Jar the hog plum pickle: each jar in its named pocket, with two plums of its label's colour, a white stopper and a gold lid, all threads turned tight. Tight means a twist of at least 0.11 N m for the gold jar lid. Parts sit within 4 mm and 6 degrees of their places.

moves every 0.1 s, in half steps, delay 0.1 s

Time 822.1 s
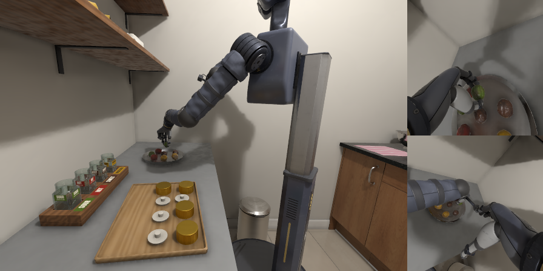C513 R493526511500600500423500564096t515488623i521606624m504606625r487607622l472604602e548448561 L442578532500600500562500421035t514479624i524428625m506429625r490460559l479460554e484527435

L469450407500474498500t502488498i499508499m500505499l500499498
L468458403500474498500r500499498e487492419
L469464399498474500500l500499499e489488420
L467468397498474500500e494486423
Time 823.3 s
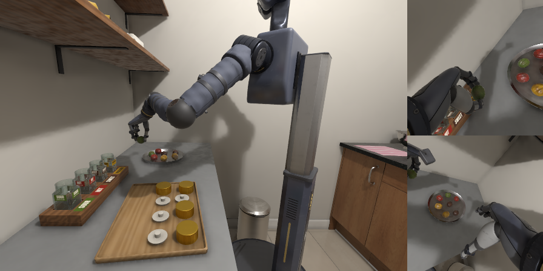C513 R493526511500600500423500564096t515488623i521606624m504606625r487607622l472604602e548448561 L421558467500600501595500469034t515479624i524429626m506430625r490457556l478458551e484516386

L468492395498474500500
L466492394498474500500
L466494394500474500500e511456447
L466496394500474500500e511454451
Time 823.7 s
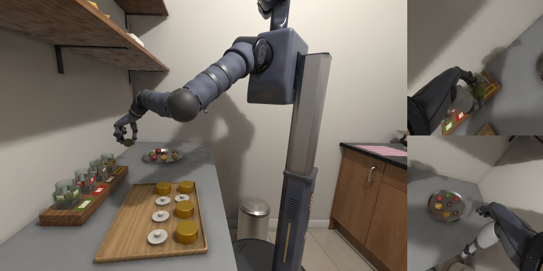C513 R493526511500600500423500564096t515488623i521606624m504606625r487607622l472604602e548448561 L413556444500600500599500489034t515479624i524429626m506430625r490457556l478458551e487507374

L466498394500474500500
L466500394498472500500
L468500395498472500500
L468502395500474500500
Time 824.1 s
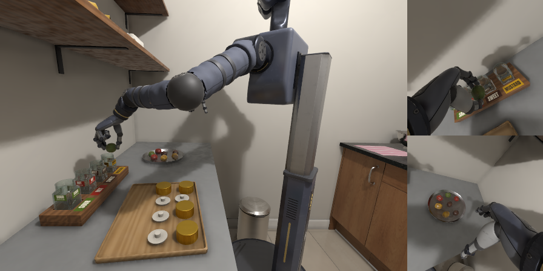C513 R493526511500600500423500564096t515488623i521606624m504606625r487607622l472604602e548448561 L406556421500600500600500509034t515479624i524429626m506430625r490457556l478458551e489500366

L468506395500474500500
L468510395498474500500
L467516397498478502500
L468522401498484502500
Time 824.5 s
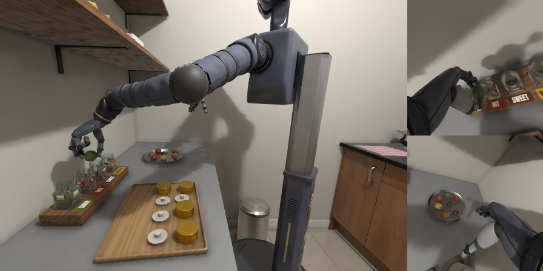C513 R493526511500600500423500564096t515488623i521606624m504606625r487607622l472604602e548448561 L399558398500600500596500528034t515479624i524429626m506430625r490457556l478458551e491497363

L474530414500490500500
L480538434
L488544463
L496542489
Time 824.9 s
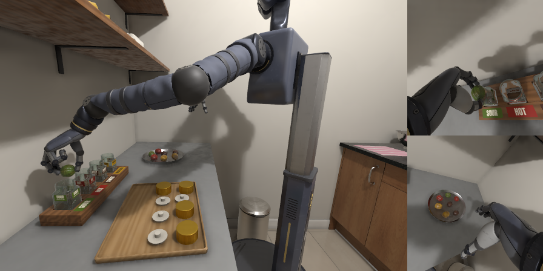C513 R493526511500600500423500564096t515488623i521606624m504606625r487607622l472604602e548448561 L393565381501600501594499534034t515479624i524429626m506430625r490457556l478458551e491500365

L500526500
hold
hold
hold
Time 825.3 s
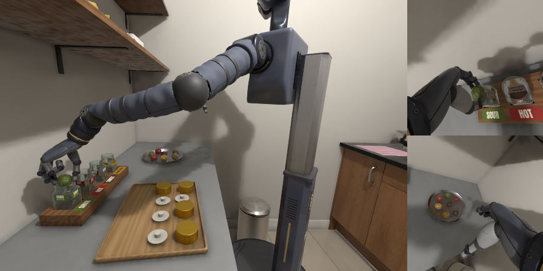C513 R493526511500600500423500564096t515488623i521606624m504606625r487607622l472604602e548448561 L393570381500600500594500533034t515479624i524429626m506430625r490457556l478458551e491502366

L500502498t501491499i499506499m500503500
Lt500497500i500502500m500501500
L500502498t500501500i500499500m500499500
L500498500t500502500i500497500m500497500e497492497
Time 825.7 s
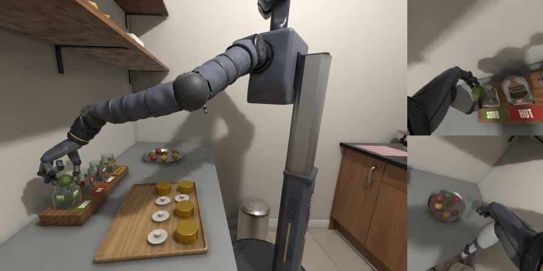C513 R493526511500600500423500564096t515488623i521606624m504606625r487607622l472604602e548448561 L393570380500600500594500533036t515480625i524429626m506430625r490457556l478458551e491502366

L502474509t500503500i500496500m500496500
L503450523500502500500t500503500i500496500m500495500
L510448555500506500500t500506500i500492500m500492501r500502504l501502502
L520464588500510500500r500501503l501503503
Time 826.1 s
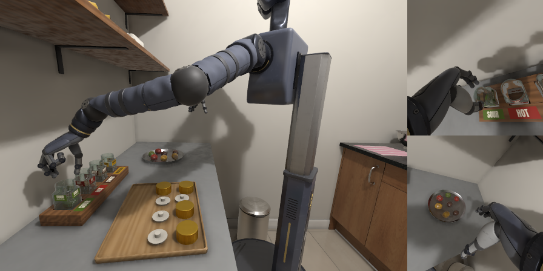C513 R493526511500600500423500564096t515488623i521606624m504606625r487607622l472604602e548448561 L394562386500600500595500532045t514484625i524424626m506424625r490457556l478459551e491498364

L522478607500512500500r500502507l500501504
L523490611500512500500t501501500m500498500r500500504l500501503
L521498611500512500500r500501503
L521504609500512500500i499500500r500500502l501500502
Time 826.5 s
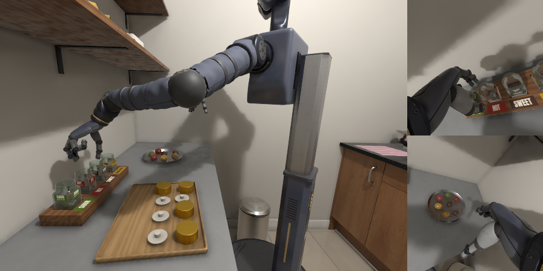C513 R493526511500600500423500564096t515488623i521606624m504606625r487607622l472604602e548448561 L398559407500600500597501524053t515487625i524419626m507420626r490459562l478461555e489500366

L523504609500514500500r500500502l501500502
L523506611500514498500r500500502
L523508611502514498500r500500502l500500502
L523510611502514500500l500500502
